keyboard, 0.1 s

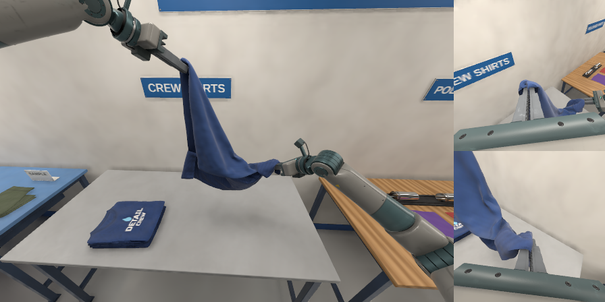R 210 419 575, -39 56 73, 88 1 47, 4. L -154 16 602, 49 48 73, 83 0 -56, 4. Base. Head 4 30. Camera 1672, 0 50 86, 100 0 0

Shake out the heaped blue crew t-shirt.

R> d11 r17 s1 k1 x4 L> a9 f11 k1 j1 x4
